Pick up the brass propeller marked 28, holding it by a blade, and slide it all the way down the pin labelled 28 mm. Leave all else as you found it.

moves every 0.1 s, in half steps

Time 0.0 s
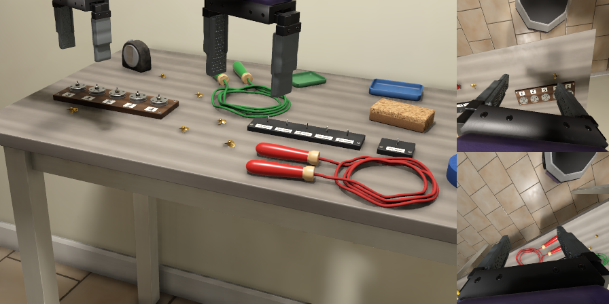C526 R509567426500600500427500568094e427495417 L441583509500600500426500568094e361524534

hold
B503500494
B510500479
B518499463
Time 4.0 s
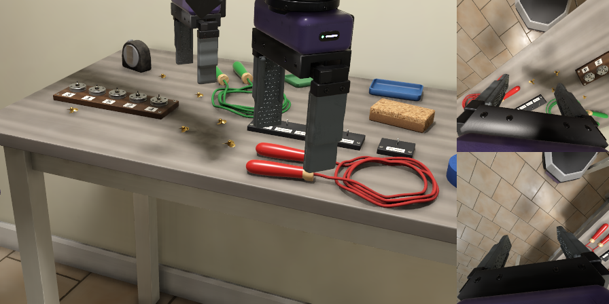C526 R519567382500600500461500592094e441495408 L491583486500600500461500592094e428524542

B502500496
B501500498
hold
hold
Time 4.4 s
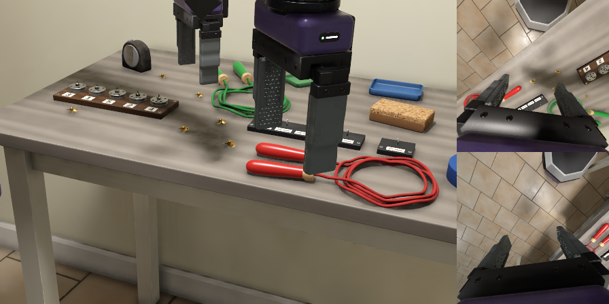C526 R519567381500600500462500592094e441495408 L491583485500600500462500592094e430524542

hold
hold
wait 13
L500500500500500500460
L503506503500494500460
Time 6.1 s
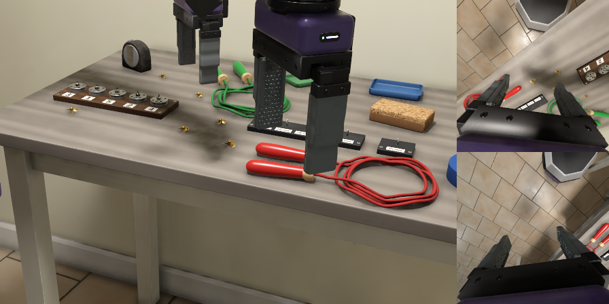C526 R519567381500600500462500592094e441495408 L491583485500600500461500592077e429524542

L507514508500488500460
L516528514500478500464
L523542522500470500500
L530554527500460500500
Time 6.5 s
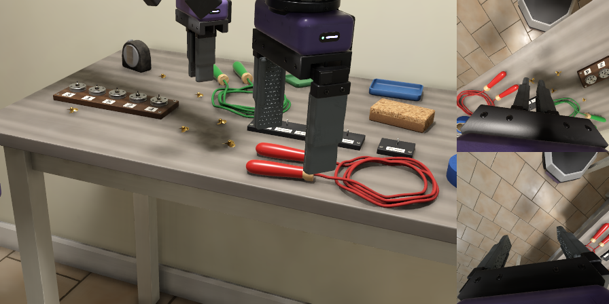C526 R519567381500600500462500592094e441495408 L493587487500600500453500588018e431526542

L532562530500454500500
L534564531500450500500
L536566532500450500500
L536566532500450500500
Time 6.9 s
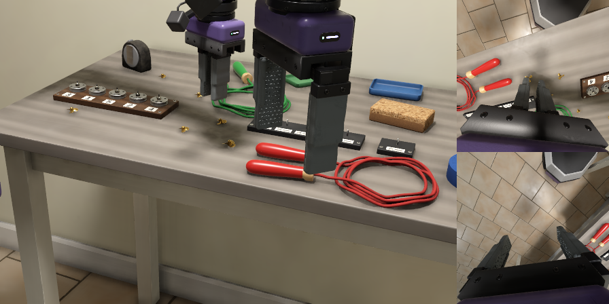C526 R519567381500600500462500592094e441495408 L499597492500600500432500573018e434531543

L536566532501450498500
L532564530501452498500
L530558527501456498500
L523550522500464500500
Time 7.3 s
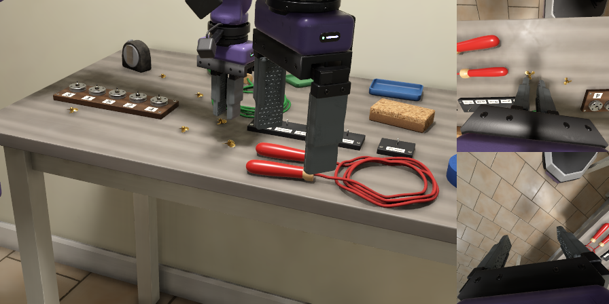C526 R519567381500600500462500592094e441495408 L504607496500600500415500552018e437537543

L517546516500476500500
L511542509500486500500
L506540505
L504528502
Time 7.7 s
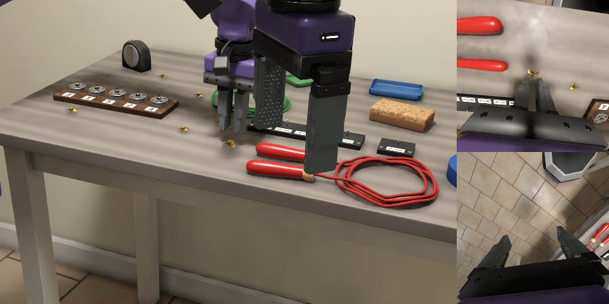C526 R519567381500600500462500592094e441495408 L507614498499600500410500543018e438541543

hold
hold
hold
hold
L501510503500504500500
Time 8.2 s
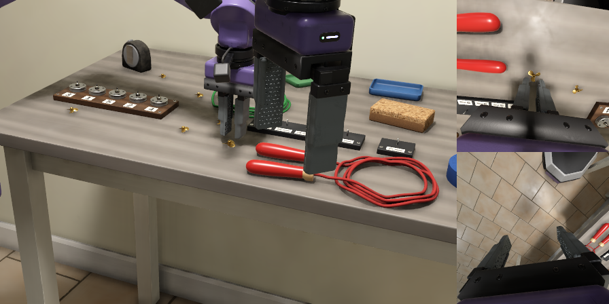C526 R519567381500600500462500592094e441495408 L507616499500600500409500543018e439542543

L503520503501508498500
L503522503
L502518501
L500512500500502500500
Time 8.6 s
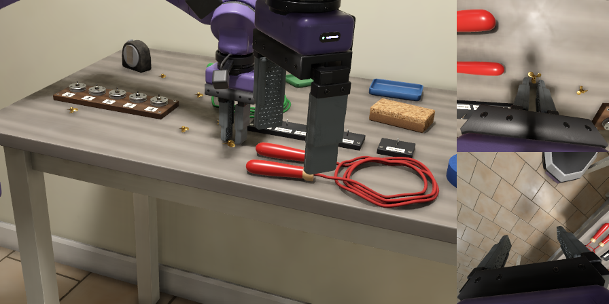C526 R519567381500600500462500592094e441495408 L507619499500600500411500546018e439543544

L500508500
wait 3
L500502500
L500504500
hold
hold
L500502500
L500498500
hold
L501498503
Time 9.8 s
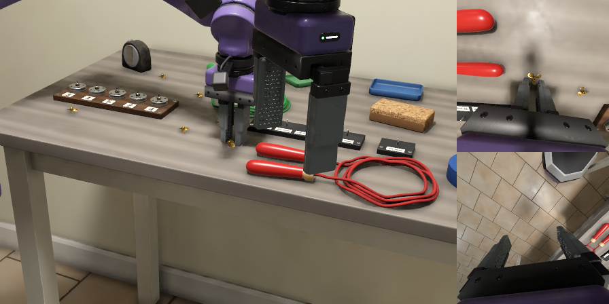C526 R519567381500600500462500592094e441495408 L507620499500600500411500546018e439544544

hold
L499500502500500500497
hold
L500502500500500500497
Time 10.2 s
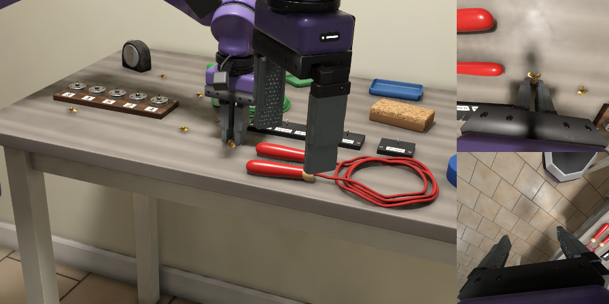C526 R519567381500600500462500592094e441495408 L507620499500600500411500546015e439544544

hold
L500500500500500500497
hold
L500500500500500500497
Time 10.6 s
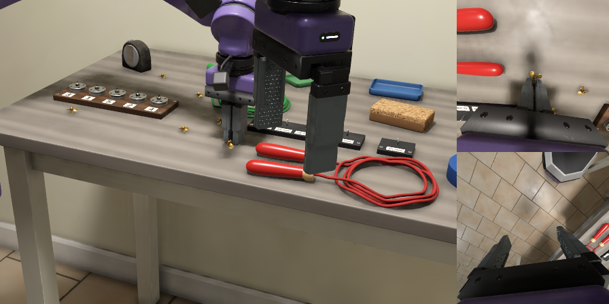C526 R519567381500600500462500592094e441495408 L507620499500600500411500546001e439544544

hold
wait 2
L500492500
L500482500
L500466500
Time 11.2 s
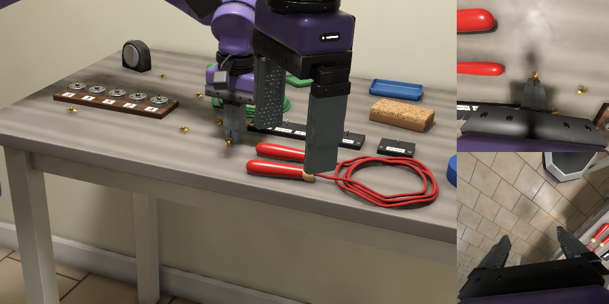C526 R519567381500600500462500592094e441495408 L507619499500600500411500546001e439543544

L500458500
L498458499
L500464500
L500476500
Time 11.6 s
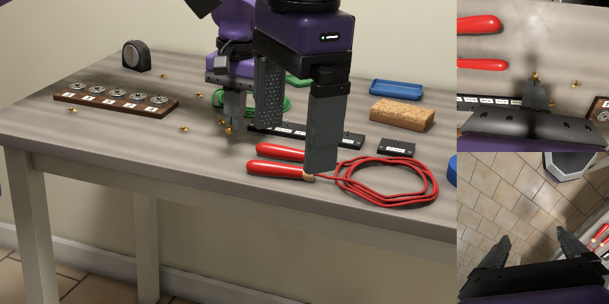C526 R519567381500600500462500592094e441495408 L507613499500600500411500546001e438540543

hold
hold
hold
hold
L505496502497502497500
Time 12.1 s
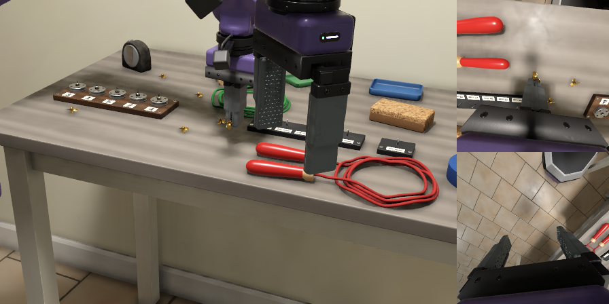C526 R519567381500600500462500592094e441495408 L507611499500600500411500546001e438540543

L512490503493502490500
L525480507490504482500
L536472512485506475500
L548464515482508468500
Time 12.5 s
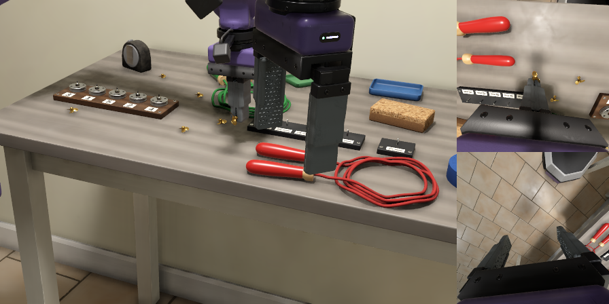C526 R519567381500600500462500592094e441495408 L510609500506600497412507547001e436540546

L554460516479510464500
L560460519476510461500
L563464520477510459500
L563472522475510458500
